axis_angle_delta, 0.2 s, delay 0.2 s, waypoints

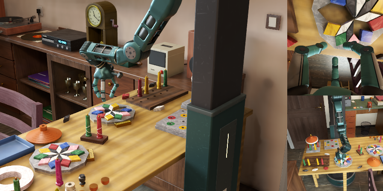R 489 -5 905, 0 0 -100, 35 94 0, 48, tips 0 -32 152, 28 16 152, -28 16 153. Base. Camera -837 1210 1615, 62 -69 -37, -75 -66 0

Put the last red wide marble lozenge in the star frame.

position: 0.7 -5.8 -0.1; rotation: 0.12 0.62 -0.78 0.1; gripper: 4.8; thumb: 0.0 -0.1 0.0; index: 0.1 0.0 0.1; middle: 0.0 0.0 0.0
base: 0.0 0.0 0.0
